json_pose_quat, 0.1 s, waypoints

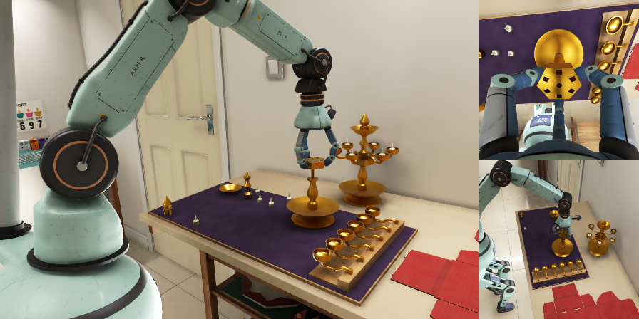R 485 -206 185, 1 -1 -100, -64 -77 0, 55, tips 0 -35 146, 31 18 146, -31 18 146. Base. Camera -299 -571 418, 76 60 -25, 60 -79 -6
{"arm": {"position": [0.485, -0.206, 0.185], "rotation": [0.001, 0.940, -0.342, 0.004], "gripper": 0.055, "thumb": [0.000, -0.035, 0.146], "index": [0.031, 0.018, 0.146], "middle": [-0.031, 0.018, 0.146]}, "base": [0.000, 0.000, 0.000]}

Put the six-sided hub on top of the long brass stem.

{"arm": {"position": [0.485, -0.206, 0.179], "gripper": 0.040, "thumb": [0.000, -0.006, 0.134], "index": [-0.004, -0.004, 0.126], "middle": [0.005, -0.005, 0.125]}}
